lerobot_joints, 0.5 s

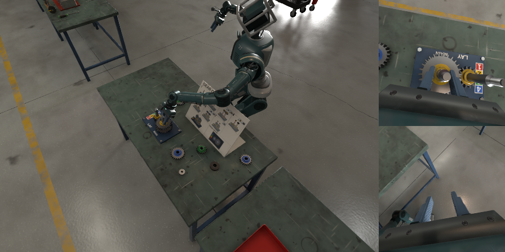R joints 116 108 -93 130 -89 82 12, 345 -416 241, 49 9 -87, 19 -98 0, 45. L joints 97 66 -112 81 -112 60 65, 557 525 93, 37 33 -87, 65 -76 -1, 34. Torso joints 329. Base. Camera 225 1366 1213, 11 -59 -80, -99 -17 -1
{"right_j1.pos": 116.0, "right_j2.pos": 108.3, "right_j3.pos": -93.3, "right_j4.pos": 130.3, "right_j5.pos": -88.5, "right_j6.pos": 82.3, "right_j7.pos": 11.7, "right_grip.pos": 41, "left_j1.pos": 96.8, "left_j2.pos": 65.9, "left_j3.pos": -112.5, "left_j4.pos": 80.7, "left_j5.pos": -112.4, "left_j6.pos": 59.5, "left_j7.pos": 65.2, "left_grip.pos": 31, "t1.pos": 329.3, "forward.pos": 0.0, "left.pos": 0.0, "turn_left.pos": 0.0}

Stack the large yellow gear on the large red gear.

{"right_j1.pos": 116.0, "right_j2.pos": 108.5, "right_j3.pos": -93.4, "right_j4.pos": 130.3, "right_j5.pos": -88.5, "right_j6.pos": 82.2, "right_j7.pos": 11.5, "right_grip.pos": 41, "left_j1.pos": 95.2, "left_j2.pos": 65.6, "left_j3.pos": -112.7, "left_j4.pos": 80.5, "left_j5.pos": -113.6, "left_j6.pos": 58.2, "left_j7.pos": 66.4, "left_grip.pos": 0, "t1.pos": 329.6, "forward.pos": 0.0, "left.pos": 0.0, "turn_left.pos": 0.0}
